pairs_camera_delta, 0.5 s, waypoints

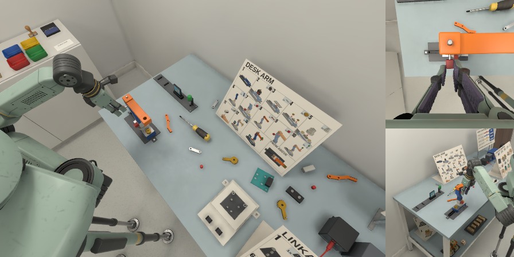R -300 -80 744, 21 33 92, 63 67 -39, 15. Base. Camera 795, -5 -50 -86

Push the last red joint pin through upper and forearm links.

position x=+7 y=-5 z=+4 rotation rx=+0.8 ry=-0.5 rz=-0.9 grip=-15 | base forward=+0 left=+0 turn_left=+0.0
